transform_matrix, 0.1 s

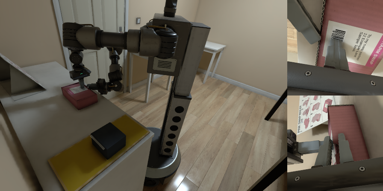R 525 56 863, 99 -2 -15, -15 -19 -97, 14. L 562 84 875, -1 -2 -100, 62 78 -2, 0. Base. Camera 113 903 1407, 3 -83 -55, -99 -9 9
right matrix: 0.006 -0.148 0.989 0.525 -0.981 -0.191 -0.023 0.056 0.192 -0.970 -0.146 0.863; gripper: 0.014
left matrix: -0.783 0.621 -0.010 0.562 0.621 0.783 -0.018 0.084 -0.003 -0.020 -1.000 0.875; gripper: 0.000
base: 0.000 0.000 0.000

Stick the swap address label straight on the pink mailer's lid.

right matrix: 0.008 -0.147 0.989 0.526 -0.982 -0.189 -0.020 0.057 0.190 -0.971 -0.146 0.862
left matrix: -0.783 0.622 -0.019 0.557 0.622 0.782 -0.029 0.077 -0.003 -0.034 -0.999 0.871
